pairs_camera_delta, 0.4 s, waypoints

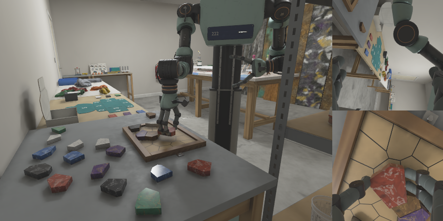R 18 73 753, 3 96 27, -58 24 -78, 49, tips 0 -33 145, 12 32 147, -12 34 147. L 347 -201 967, -95 10 30, -16 -97 -19, 126, tips 0 75 145, 12 -74 147, -12 -74 147. Base. Camera 328, -3 -96 -27

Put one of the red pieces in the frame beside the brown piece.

R: position x=+1 y=+5 z=+2 rotation rx=+0.1 ry=-0.2 rz=+0.0 grip=-14 thumb thumb_x=+0 thumb_y=+10 thumb_z=-2 index index_x=+0 index_y=-8 index_z=-1 middle middle_x=+0 middle_y=-9 middle_z=-1 | L: position x=-1 y=+0 z=+1 rotation rx=-0.1 ry=+0.0 rz=+0.0 | base forward=+1 left=+0 turn_left=+0.0
